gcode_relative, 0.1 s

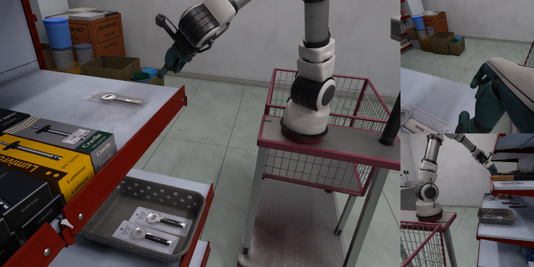R 533 -560 486, 5 -58 -82, -100 -8 0, 30, tips 15 16 107, 16 79 108, 6 43 74, -10 40 66. Camera 1274 -228 768, -82 -23 -52, -28 96 2

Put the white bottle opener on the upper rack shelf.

G91 G1 X-3.5 Y8.9 Z0.9 A-0.4 B-0.3 C0.8 S30.5
